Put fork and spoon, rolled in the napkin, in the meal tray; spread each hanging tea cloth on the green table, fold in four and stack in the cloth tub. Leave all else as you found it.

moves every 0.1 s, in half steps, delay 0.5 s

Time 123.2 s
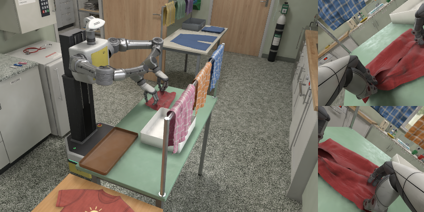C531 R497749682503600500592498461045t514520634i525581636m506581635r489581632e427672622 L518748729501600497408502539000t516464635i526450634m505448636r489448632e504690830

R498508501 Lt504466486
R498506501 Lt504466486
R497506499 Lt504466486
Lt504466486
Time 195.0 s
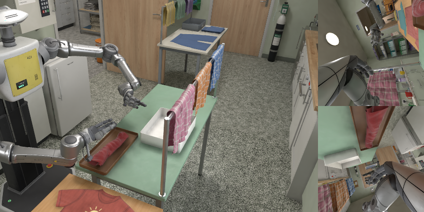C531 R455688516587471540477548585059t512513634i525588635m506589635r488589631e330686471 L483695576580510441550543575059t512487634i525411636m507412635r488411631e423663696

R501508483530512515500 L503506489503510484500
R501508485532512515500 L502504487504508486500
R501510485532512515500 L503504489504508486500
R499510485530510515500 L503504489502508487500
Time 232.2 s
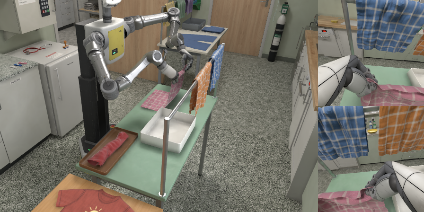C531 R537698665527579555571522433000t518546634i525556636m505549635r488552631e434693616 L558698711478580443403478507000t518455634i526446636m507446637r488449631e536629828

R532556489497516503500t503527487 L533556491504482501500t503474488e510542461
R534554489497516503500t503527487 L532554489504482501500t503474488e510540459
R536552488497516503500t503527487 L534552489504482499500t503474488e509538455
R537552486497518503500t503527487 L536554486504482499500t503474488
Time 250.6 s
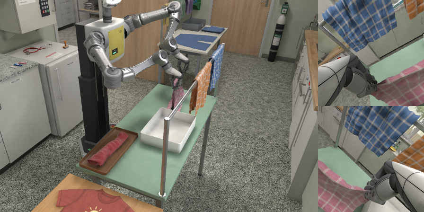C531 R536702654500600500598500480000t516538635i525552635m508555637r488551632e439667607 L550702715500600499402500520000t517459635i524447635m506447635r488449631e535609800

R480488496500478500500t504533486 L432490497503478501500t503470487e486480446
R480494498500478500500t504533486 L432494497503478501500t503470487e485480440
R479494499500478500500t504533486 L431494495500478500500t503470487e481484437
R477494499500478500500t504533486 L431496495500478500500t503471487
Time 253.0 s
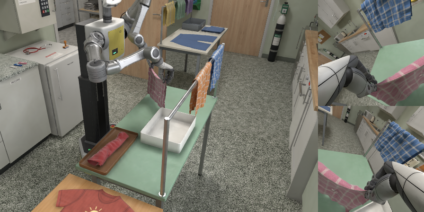C531 R519692652500600500593500537000t516538635i525552635m508555637r488551632e421654598 L496692711500600500407500463000t517459635i525447635m506447635r488449631e485568749

Rt504533486 Lt503471487
Rt504533486 Lt503471487
Rt504533486 Lt503471487
Rt504533486 Lt503471487
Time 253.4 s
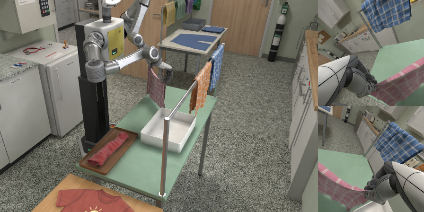C531 R519692652500600500593500537000t516538635i525552635m508555637r488551632e420654598 L495692710500600500407500463000t517459635i524447635m506447635r488449631e485568749

Rt504533486 Lt503471487
Rt504533486 Lt503471487
Rt504533486 Lt503471487
Rt504533486 Lt503471487
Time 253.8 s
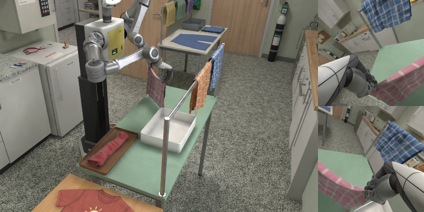C531 R519692652500600500593500537000t516538635i525552635m508555637r488551632e420654598 L495692710500600500407500463000t517459635i524447635m506447635r488449631e485568749

Rt504533486 Lt503471487
Rt504533486 Lt503471487
Rt504533486 Lt503471487
Rt504533486 Lt503471487
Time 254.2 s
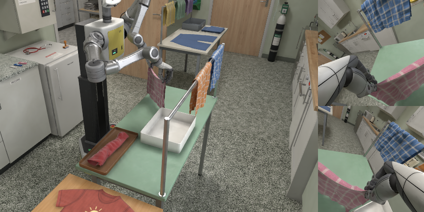C531 R519692652500600500593500537000t516538635i525552635m508555637r488551632e420654598 L495692710500600500407500463000t517459635i524447635m506447635r488449631e485568749

Rt504533486 Lt503471487
Rt504533486 Lt503471487
Rt504533486 Lt503471487
Rt504533486 Lt503471487
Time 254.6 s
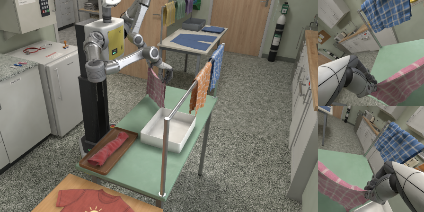C531 R519692652500600500593500537000t516538635i525552635m508555637r488551632e420654598 L495692710500600500407500463000t517459635i524447635m506447635r488449631e485568749

Rt504533486 Lt503471487
Rt504533486 Lt503471487
Rt504533486 Lt503471487
Rt504533486 Lt503471487
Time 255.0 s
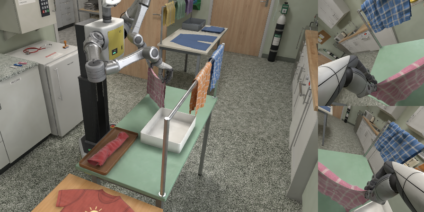C531 R519692652500600500593500537000t516538635i525552635m508555637r488551632e420654598 L495692710500600500407500463000t517459635i524447635m506447635r488449631e485568749

Rt504533486 Lt503471487
Rt504533486 Lt503471487
Rt504533486 Lt503471487
Rt504533486 Lt503471487
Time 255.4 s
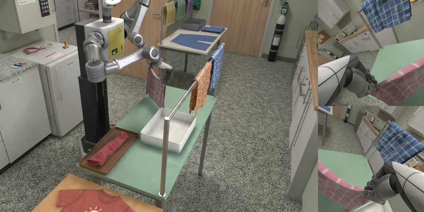C531 R519692652500600500593500537000t516538635i525552635m508555637r488551632e420654598 L495692710500600500407500463000t517459635i524447635m506447635r488449631e485568749

Rt504533486 Lt503471487
Rt504533486 Lt503471487
Rt504533486 Lt503471487
Rt504533486 Lt503471487
Rt504533486 Lt503471487
Rt504533486 Lt503471487
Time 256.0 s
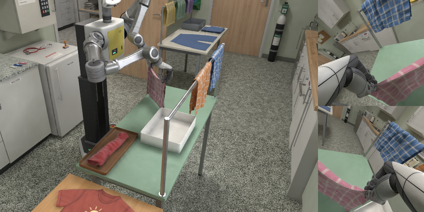C531 R519692652500600500593500537000t516538635i525552635m508555637r488551632e420654598 L495692710500600500407500463000t517459635i524447635m506447635r488449631e485568749

Rt504533486 Lt503471487
Rt504533486 Lt503471487
R499498504t504533486 Lt503471487
R504502507t504533486 L504504505500502500500t503471487
R511506509t504533486 L511508509500504500500t503471487
R521514512t504533486 L521516512500510500500t503471487
R530522515t504533486 L530522515498514501500t503471487
R537528517t504533486 L538528519498518501500t503471487
R542532520t504533486 L542532520500522500500t503471487
R543534522t504533486 L543536522499522498500t503471487e558534517
R540536521t504533486 L542536520499522498500t503471487e586550533
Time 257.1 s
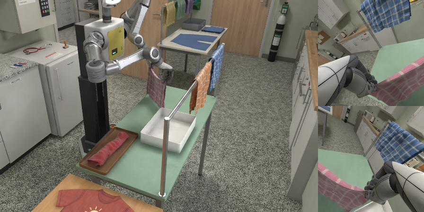C531 R520693653500600500593500537000t516538635i525552635m508555637r488551632e423656599 L497693711500600500406500465000t517459635i525447635m506447635r488449631e487569749

R540538521498500501500t504533486 L540538521498516501500t503471487e606568548
R540540521t504533486 L540540521497508503500t503471487e609580557
R540542521499500503500t504533486 L540544521497504503500t503471487e600586560
R537542517497500503500t504533486 L538544519497502503500t503471487e589590561
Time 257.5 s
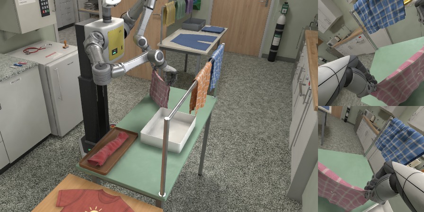C531 R528699656500600500593500537000t516538635i525552635m508555637r488551632e431662602 L505699714500600501402500479000t517459635i525447635m506447635r488449631e496574752

R535542516497500503500t504533486 L537542517497500503500t503471487e580592564
R535542518497500503500t504533486 L537542517497498503500t503471487e572594567
R537542517499500503500t504533486 L535544518497500505500t503471487e563596570
R538542519499500503500t504533486 L537544517497500505500t503471487e555596571
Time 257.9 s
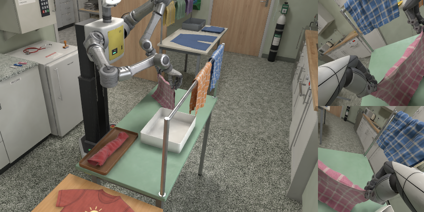C531 R537708660499600500593501537000t516538635i525552635m508555637r488551632e439667607 L513708718499600500401498488000t517459635i525447635m506447635r488449631e517589763

R538542519497500505500t504533486 L540544519497498505500t503471487e544596572
R538540519497500505500t504533486 L540544519497496503500t503471487e532578559
R538540519497500505500t504533486 L538542519497496503500t503471487e518554543
R539538517497500503500t504533486 L538540519497496505500t503471487
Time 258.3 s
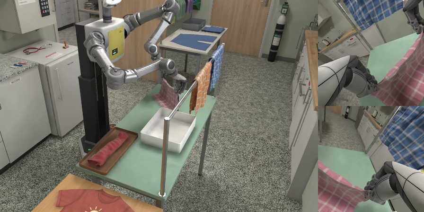C531 R545717663495600498593505537000t516538635i526552635m508555637r488551632e447672613 L521717721496600499401496488000t517459635i525447635m506447635r488449631e531607776

R539540517497500503500t504533486 L539540517497496505500t503471487
R539538517497500503500t504533486 L541538516497494505500t503471487
R540540519497500505500t504533486 L540540519497494505500t503471487
R542538518497500505500t504533486 L542538520497494505500t503471487
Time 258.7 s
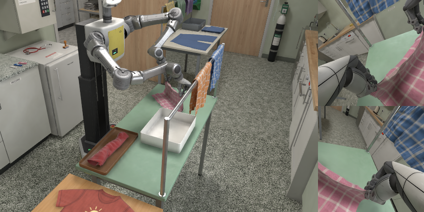C531 R553726666492600497592509537000t516538635i526552635m508555637r488551632e455675620 L530726724492600497401492486000t517459635i525447635m506447635r488449631e538623788

R542536520497500503500t504533486 L542536520497494505500t503471487e504522518
R542534520497500503500t504533486 L542536520497494505500t503471487
R542534520497500503500t504533486 L544534517499492504500t503471487
R544530519497500503500t504533486 L544532519499492504500t503471487
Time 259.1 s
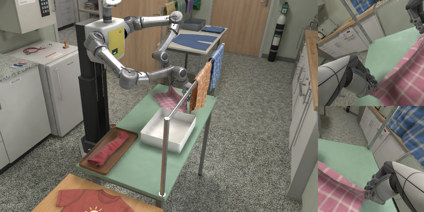C531 R561735669488599495592513537000t516538635i526552635m508555637r488551632e464678629 L538735728488599496402487483000t517459635i525447635m506447635r488449631e540629794

R540528519497500503500t504533486 L541526516499492504500t503471487
R534522514t504533486 L535522516499494503500t503471487
R525516511498500501500t504533486 L525516511499496503500t503471487
R515508508t504533486 L517508507t503471487
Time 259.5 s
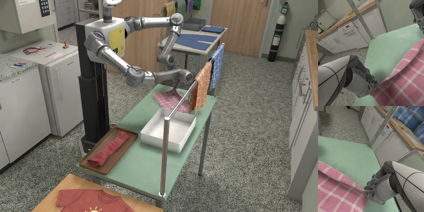C531 R570743673484598494591517537000t516538635i526552635m508555637r488551632e473679641 L547743731484599494404483479000t517459635i525447635m506447635r488449631e541634798

R506502504500500500500t504533486 L508502504500498500500t503471487
Rt504533486 Lt503471487
Rt504533486 Lt503471487
Rt504533486 Lt503471487
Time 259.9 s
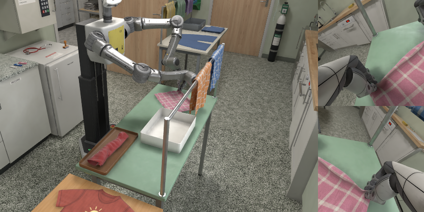C531 R579749676481598492591520537000t516538635i526552635m508555637r488551632e481678654 L555749735481598493405480475000t517459635i525447635m506447635r488449631e541637801

Rt504533486 L497498499t503471487
Rt504533486 Lt503471487
Rt504533486 L499498498t503471487
R497498499t504533486 L501500497t503471487
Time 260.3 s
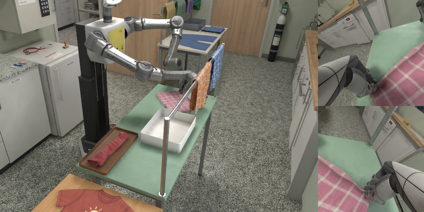C531 R581750677481598492591521537000t516538635i526552635m508555637r488551632e482678657 L557750736481598492406479473000t517459635i525447635m506447635r488449631e541637801

Rt504533486 Lt503471487
Rt504533486 Lt503471487
Rt504533486 Lt503471487
Rt504533486 Lt503471487
Rt503530488i496489495m498490495r500502500 Lt503474489i496515493m500504497r500497501
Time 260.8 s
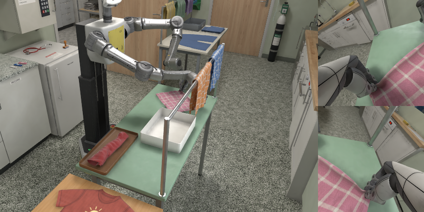C531 R581750677481598492591521537000t516538635i526552635m508555637r488551632e482678658 L557750735481598492406479473000t517459635i525447635m506447635r488449631e541638801

Rt500511495i500507501m499506498r500508500 L498496501t500493496i501496501m501490501r500491501
R496496501499500498500t497486500i502525502m499521500r500528502 L500496500501500497500t497516500i500477502m501474502r500472502
R498494501501500496500t496474500i501528501m499530500r500532501 L500496500501498496500t495528500i497467500m501471501r500469501
R498494501503502495500t495471501i500527499m499525500r500522500 L501496502503498495500t495531501i497471499m500480500r500479499
R498494501503500495500t498484499i498516498m499514498r500509498 L501496502503498495500t497517500m500488499r500491498
R498494501503500495500t499496499i499507499m500505499r500505499 L500494500503498495500i499495499r500494498
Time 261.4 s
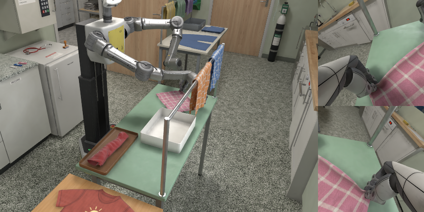C531 R581750677481598492591521537000t517539635i525552635m508555637r488552631e482678658 L557750735481598492406479474000t517458634i528448635m506446635r488447632e541638801

R498494501502500493500 L500494500503498495500t500501500
R498492501502500493500 L501494502502498493500t500499500e500512500
R499492503502500493500e499498496 L501494502502498493500e501518504
R498492501504500494500 L499492503504498494500
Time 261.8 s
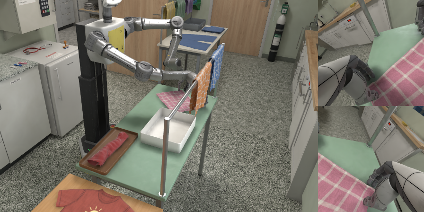C531 R581750677483598493591518536051t513516635i526582636m506584636r488583632e481679656 L558750736483598493406482472050t513483634i525416636m507418636r488418632e541638800

R498488501504500494500 L500490500504500494500
R496494501503500495500 L497492499502500493500
R496492501502500493500 L497492499
R496492499 L498492501503498495500
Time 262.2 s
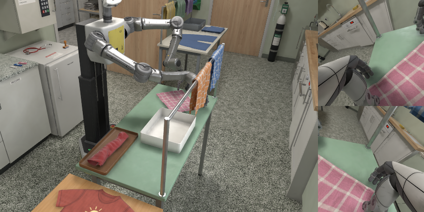C531 R582749677488599494592514537056t513515634i525587635m507587635r488587632e480680653 L559749736488599494405486471056t513486634i525414635m507413636r488412631e541639801

R496494499501500497500
R498494501
L498498501
hold
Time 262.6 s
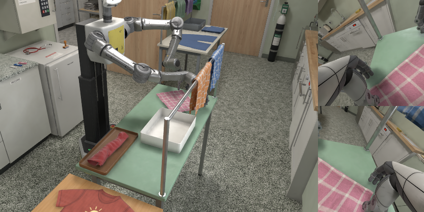C531 R583747678491600497592509537056t513515634i525587635m507587635r488587632e479680651 L559747736492600496405491470056t513485634i525414635m507413636r488412631e541639800

hold
R494486500501500496500 L496486499501500497500
R493474498502500493500 L493474498502500493500
R488462495503502491500 L491462497503502491500
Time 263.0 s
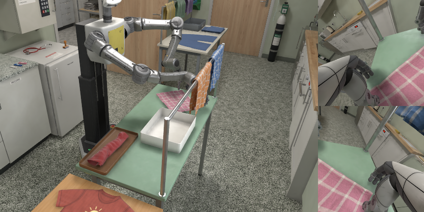C531 R583747678493600497593507537056t513515634i525587635m507587635r488587632e478680650 L560747736493600497405493469056t513485634i525414635m507413636r488412631e541639799

R484456495505506490500 L490458495503508491500
R475466495504512492500 L496466493504518492500
R466480492501520497500 L499478492503528495500
R457488491500526500500 L505488490499536498500
R448490490500526500500 L509490489500536500500
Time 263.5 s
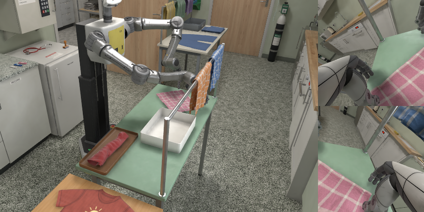C531 R583744678496600498593504537056t513515634i525587635m507587635r488587632e476680646 L559744736496600498405496469056t513485634i525414635m507413636r488412631e541636799

R440490490500526500500 L513490487500536500500e498490513
R434492490500526500500 L514490485499536498500e498490513
R430496491500526500500 L514492485499536498500e499494515
R431496495500526500500 L516494484500536500500e499498517
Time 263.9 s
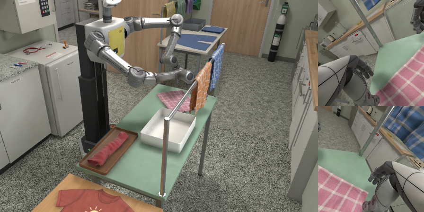C531 R578738676501600500596500527056t513515634i525587635m507587635r488587632e469683638 L559738734501600500401501484056t513485634i525414635m507413636r488412631e540633801

R434496498500526500500 L516496484498536501500e499498515
R439498501500526500500 L516498484497536499500
R446500507501526502500e480520496 L512498486499536498500
R453500511501526502500 L510496484499536498500
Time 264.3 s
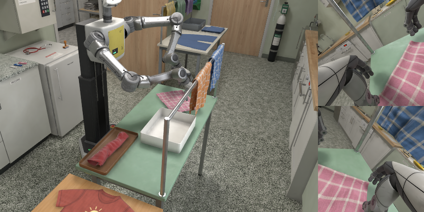C531 R565736674501600500600499508056t513515634i525587635m507587635r488587632e459688630 L562736731502600500401501510056t513485634i525414635m507413636r488412631e540631805

R458502514499528503500 L507498483498536501500
R461502517498530501500 L507498483498536501500
R464502518498530501500 L504500480498536501500
R466502517499530503500 L503500478500536500500
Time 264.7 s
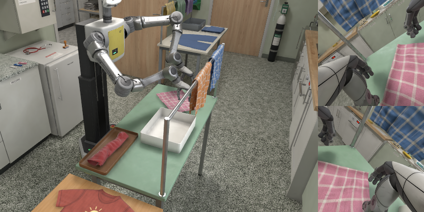C531 R553735674503600500599497489056t513515634i525587635m507587635r488587632e451694627 L566736728502600500406502535056t513485634i525414635m507413636r488412631e540630808

R466502517499530503500 L503500476500536500500e502504487
R468504519500530500500 L502500474497536499500e502504487
R469504521498530501500 L500502473497534499500e503508482
R471506522499530503500 L497504472500534500500e503512482
